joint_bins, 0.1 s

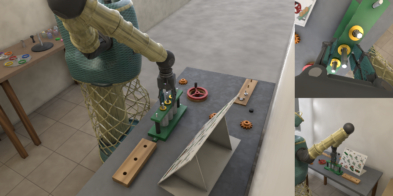R joints 142 37 25 136 -75 -45 -37, 516 -209 148, 0 0 -100, -96 -28 0, 45. Torso joints 646. Base. Camera 982 -1028 862, -47 65 -59, 85 52 -10

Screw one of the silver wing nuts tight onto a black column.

132 131 131 128 133 122 124 103 128 128 128 128
